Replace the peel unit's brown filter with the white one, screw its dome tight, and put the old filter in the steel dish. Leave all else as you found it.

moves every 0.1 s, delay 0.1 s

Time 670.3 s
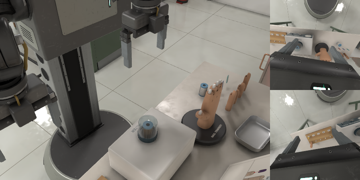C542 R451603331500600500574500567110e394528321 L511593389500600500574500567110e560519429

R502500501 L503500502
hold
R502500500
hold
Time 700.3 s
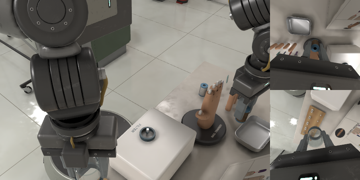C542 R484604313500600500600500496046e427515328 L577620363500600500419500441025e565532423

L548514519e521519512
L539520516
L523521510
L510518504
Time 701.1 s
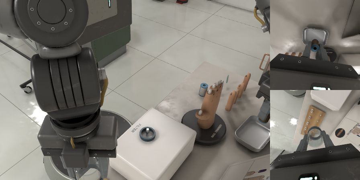C542 R484604313500600500600500496046e427515328 L596629370500600500419500441025e575542427

L500500500
L500503500
L499509500
L498520501
L498532501e506526499
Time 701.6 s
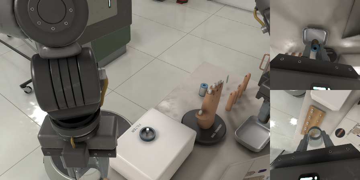C542 R484604313500600500600501496046e427515328 L596631370500600500419500441025e576543427

L499536501
L500533501
L500523500
L500516500
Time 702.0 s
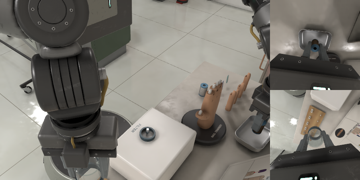C542 R485604313499600500600501496046e427515328 L595643370500600501419500441025e577553427

L500509500499500500518
L500504500
L500501500500500500500
hold
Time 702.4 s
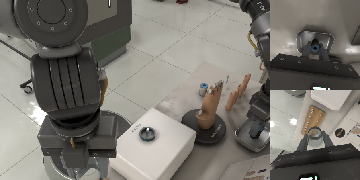C542 R485604313500600500600501496046e427515328 L595648370500600500419500441034e578556426

hold
hold
hold
hold
L500493500
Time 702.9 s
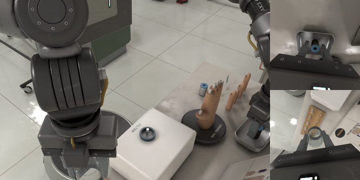C542 R485604313499600500600501496046e427515328 L595648370500600500419500441043e577556426

L500485500
L500475501
L499469504
L498465515
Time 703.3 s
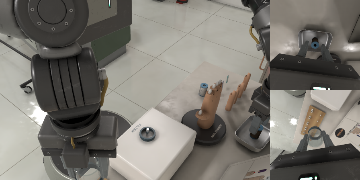C542 R485604313499600500600501496046e427515328 L595642370500600500419500441043e577553427

L496464530500500500504
L494468544
L492473553
L486478556
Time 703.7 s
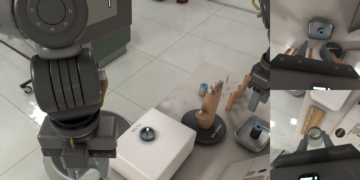C542 R485604313500600500600501496046e427515328 L594629383500600500419500441047e585541439

L479482554e520481552
L469487551e515485545
L462492547e510489537
L455499541
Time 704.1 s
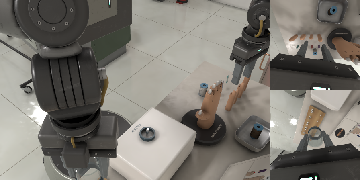C542 R485604313499600500600501496046e427515328 L585622403501600499419500441047e593534459

L453507536
L460521527
L471532519
L483533510
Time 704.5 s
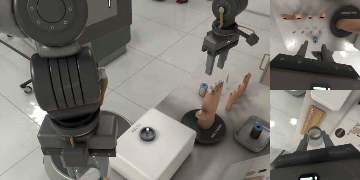C542 R484604313500600500600500496046e427515328 L569626416501600499419500441047e596534466

L493524504
L498513501
hold
L500500500
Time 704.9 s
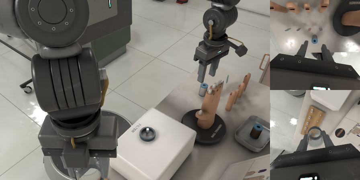C542 R485604313499600500600501496046e427515328 L566635418500600500419500441047e597541464

hold
hold
L500507501500500500497
L500515501500500500492
L500526502e502516494
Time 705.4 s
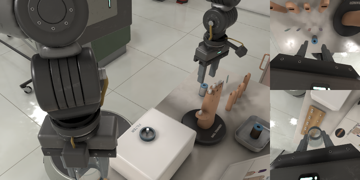C542 R485604313500600500600500496046e427515328 L566636418500600500419500441047e598541464

L501531501500500500491
L500529501
L500521501
L499510500
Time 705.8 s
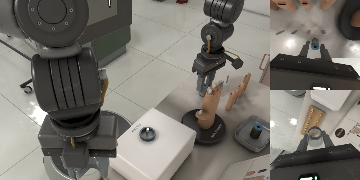C542 R485604313499600500600501496046e427515328 L567647418500600500419500441037e598549461

hold
hold
L500500500500500500482
hold
hold
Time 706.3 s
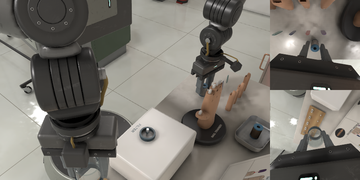C542 R485604313499600500600501496046e427515328 L566649418500600500419500441037e599551461

hold
hold
hold
L500499500500500500491
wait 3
L500494500
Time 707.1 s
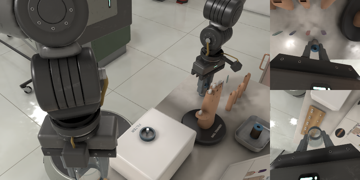C542 R485604313499600500600501496046e427515328 L566649418500600500419500441025e599551461

L499487500
L497475497
L493467492
L486462482
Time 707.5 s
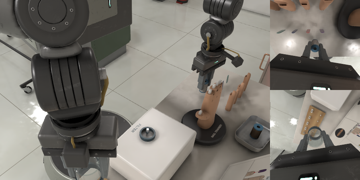C542 R485604313499600500600501496046e427515328 L566642417500600500419500441025e598548462

L477463472e481470473
L471468464
L468474460
L466479459
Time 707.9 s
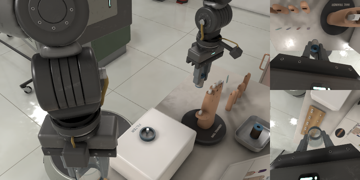C542 R485604313499600500600501496046e427515328 L557629406500600500419500441025e592537453

L466482458
L465483457
L465484457
L465484458e463489465
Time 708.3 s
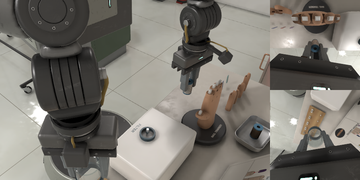C542 R485604313499600500600501496046e427515328 L543622390500600501419500441025e580532437

L465484458e457483467
L465484458e453481469
L465483457e452485471
L466483457
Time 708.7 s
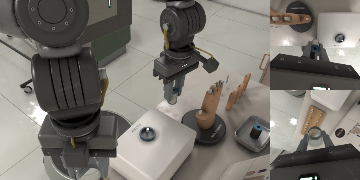C542 R485604313499600500600501496046e427515328 L530616374500600501419500441025e564527424

L466485458
L469493462
L474503468
L484511480
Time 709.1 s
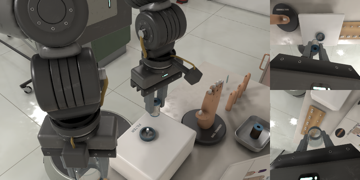C542 R484604313499600500600501496046e427515328 L517611359500600501419500441025e545525414

L494513492
L500509500
hold
hold
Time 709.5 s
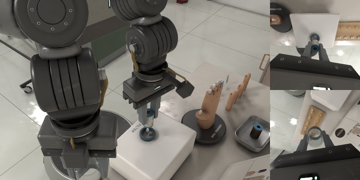C542 R485604313499600500600501496046e427515328 L514615355500600500419500441025e539529410

hold
L500500500
L500501500
L500503500
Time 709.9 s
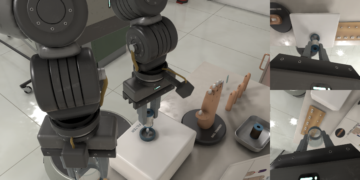C542 R484604313500600500600500496046e427515328 L514615355500600500419500441025e539529410

L500505500
L500506500
L500506501
L500506501
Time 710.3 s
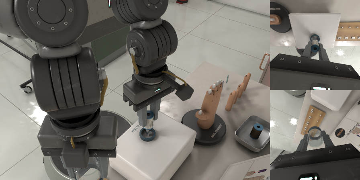C542 R484604313500600500600500496046e427515328 L514617355500600500419500441025e540530410

L500506501
L500506500
L500506500
L500506500
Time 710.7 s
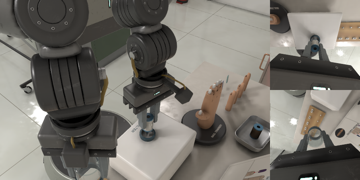C542 R485604313499600500600501496046e427515328 L514620355500600500419500441025e540531409

L500505500
L500505501
L500505500
L500506500
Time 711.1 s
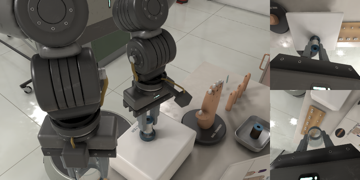C542 R485604313499600500600501496046e427515328 L514621355500600500419500441025e540533409

L500506500
L500506501
L500506501
L500506500
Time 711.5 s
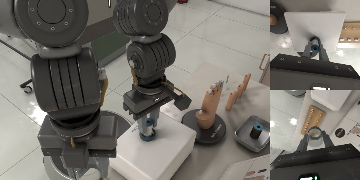C542 R485604313500600500600501496046e427515328 L514624355500600500419500441025e541535408

L500506500
L500505500
L500504500
hold
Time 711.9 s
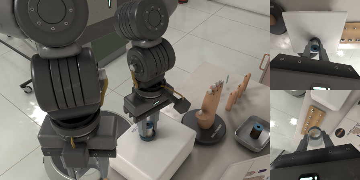C542 R485604313499600500600501496046e427515328 L514626355500600500419500441025e541536408

hold
L500501500500500500519
hold
hold
hold
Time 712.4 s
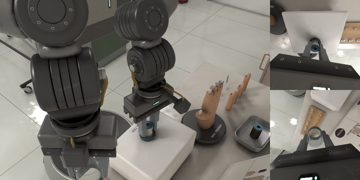C542 R484604313500600500600500496046e427515328 L514626355500600500419500441026e541536408

hold
hold
L500496501
L500491501
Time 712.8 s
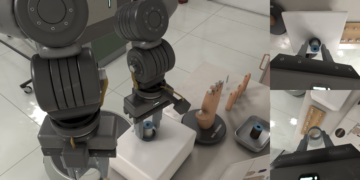C542 R484604313499600500600501496046e427515328 L514627355500600500419500441044e541537407

R501497501 L500483500
R502493503500498499500 L500476500
R506487510500495499500 L503469504
R513484521500492500500 L508464512
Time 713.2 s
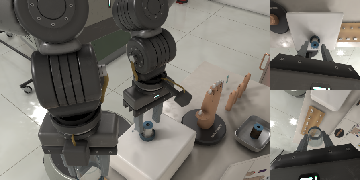C542 R485602313500600500600500497046e427514328 L514620355500600500419500441044e540533409

R521483532500490501500 L516465523e520470522
R528486541500488501500 L526472535
R530489545500488500500 L531481542
R531493546500488500500 L533488545
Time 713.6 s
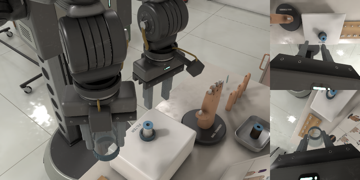C542 R493596326500600500599500511046e432510332 L521607365500600500419500441044e548522416

R531496546500488500500 L534493546
R531500546501488500500 L533496546
R530508545501488499500 L534498546
R528518542500489499500 L534498546e535495542
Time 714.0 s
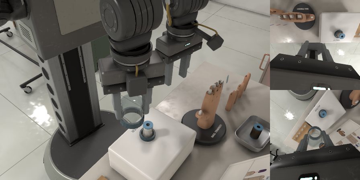C542 R506595343499600500596501527046e444507338 L534605382500600500419500441044e565519430

R522528534500492500500 L533498544e531495543
R514535522500495500500 L529498541
R507534511e517517497 L523499533
R502526503 L516499523
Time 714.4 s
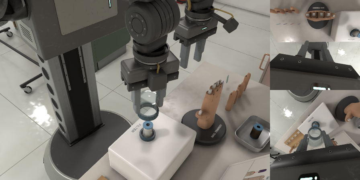C542 R514606355499600500593501536046e456512342 L546604399500600499419500441044e578517446

R500515500 L509500512
L503500505
hold
R500499500500499500500
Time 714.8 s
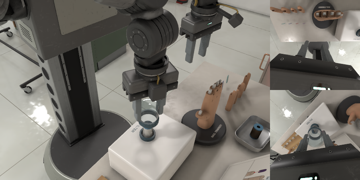C542 R514612355500600500593500536046e459516340 L550604403500600500419500441044e582517453

hold
R500500500
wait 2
R499500499
hold
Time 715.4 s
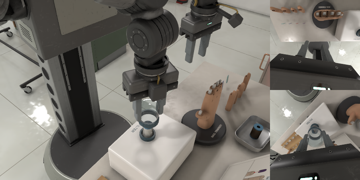C542 R514612355500600500593500537046e459516340 L550604403500600500419500441044e582517453

hold
R500500500
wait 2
R500505500
R499511500
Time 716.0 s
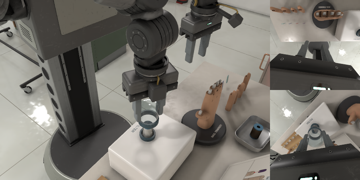C542 R514612355500600500593500537046e459516340 L550604403500600500419500441044e582517453

R499520500
R499525500
R500524500
R500517501
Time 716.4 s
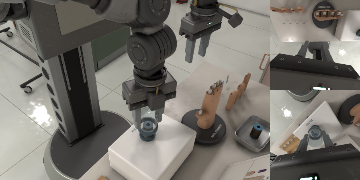C542 R514620355499600500593500537046e461520339 L550604403500600500419500441044e582517453

R500510501
R499507501
R500504500
hold
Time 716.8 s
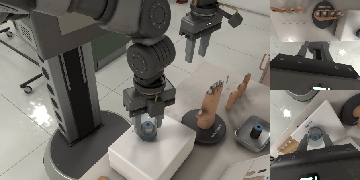C542 R514624355500600500593500537046e462524337 L550604403500600500419500441044e582517453

hold
R500501500500525500500
R500501500500550500500
R500501500500565500500
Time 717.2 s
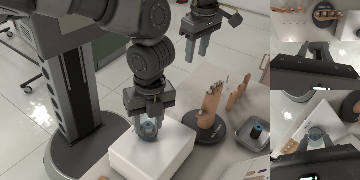C542 R514624355500600500598500520046e462524337 L550604403500600500419500441044e582517453

R500501500500567500500e499510494
R500501500500567500500
R500501500500567500500
R500501500500567500500
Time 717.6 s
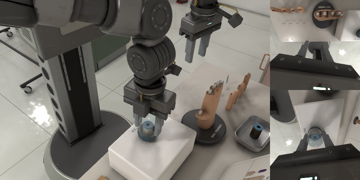C542 R514624355500600500577500437046e462528335 L550604403500600500419500441044e582517453

R500501499500567500500
R500501499500566500500e499510495
R500501499500567500500
R500501499500566500500e500500500
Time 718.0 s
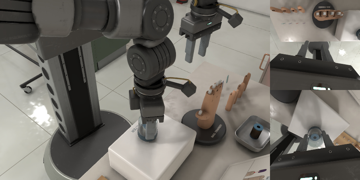C542 R514625355500600500499500400046e461533332 L550604403500600500419500441044e582517453

R499501499500567500500
R499501499500567500500e499502499
R499501499500567500500e499499500
R499501499500566500500
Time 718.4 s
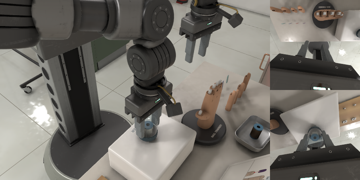C542 R514625355500600500421500438046e461534331 L550604403500600500419500441044e582517453

R499501500500566500500e500502499 L500499500
R499501500500566500500e499498500
R499501500500566500500 L500500500
R499501500500566500500e500502499
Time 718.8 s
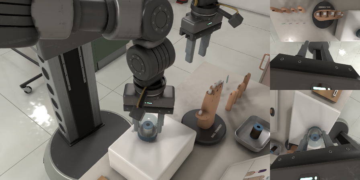C542 R514625355500600500402500521046e461534332 L550604403500600500419500441044e582517453

R499501500500567500500e500498501
R499501500500567500500
R499501500500567500500e500501500
R499501500500566500500e501499501
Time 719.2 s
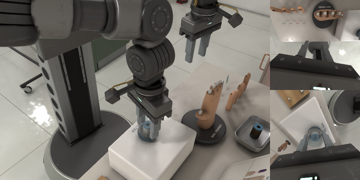C542 R514625355500600500455500589046e461534332 L550604403500600500419500441044e582517453

R499501500500564500500
R499501500500554500500e500503499
R499501500500541500500
R499501500500523500500
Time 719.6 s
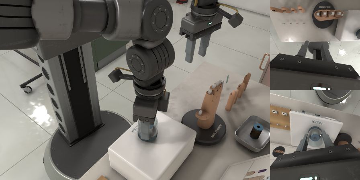C542 R514625355500600500526500597046e461534331 L550604403500600500419500441044e582517453

hold
R499501500500502500500
hold
hold
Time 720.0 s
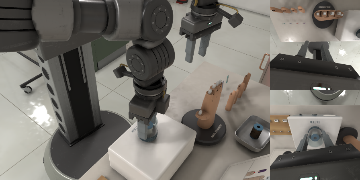C542 R514625355500600500545500589046e461535331 L550604403500600500419500441044e582517453

R500500500
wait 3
R500500500500500500515
R500500500500500500514
hold
hold
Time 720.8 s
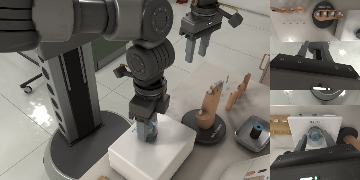C542 R514625355500600500545500589060e461535331 L550604403500600500419500441044e582517453

R500500500500490500500
R499500500500467500500
R499500500500446500500e500491504
R500500501500436500500
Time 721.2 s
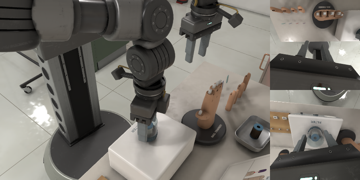C542 R514625355500600500538500593060e461535331 L550604403500600500419500441044e582517453

R500500500500434500500
R500500500500434500500e501488506
R500500500500434500500
R500500500500433500500
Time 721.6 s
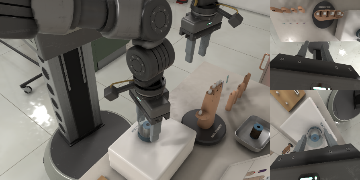C542 R514625355500600500447500585060e461531333 L550604403500600500419500441044e582517453

R500500500500434500500
R500499500500434500500e501488507
R500500500500433500500
R500500500500433500500e502487509
